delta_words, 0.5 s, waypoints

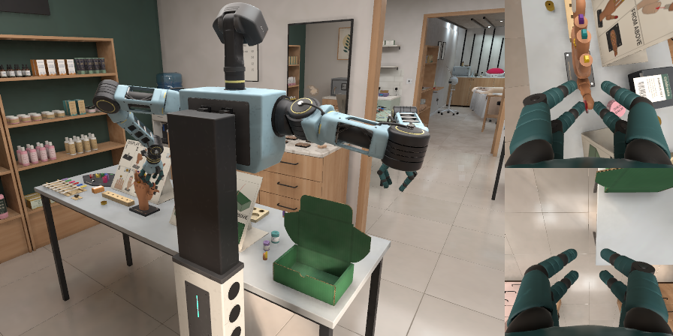R 462 401 1067, 0 100 0, -81 0 59, 31, tips 19 -24 131, 19 24 131, -19 24 131, -19 -24 131. L -476 539 1525, -26 87 42, 71 -12 70, 32, tips 19 24 131, 19 -24 131, -19 -12 133, -19 14 134. Base. Camera 1515, 0 30 95, 100 1 0

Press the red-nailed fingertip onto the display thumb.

R right 0 tipaway 0 open 1t500500500i500500499m500500499r500500499 L left 6 down 6 away 4 tipaway 0i500500500m500511496r500488496 B500500500
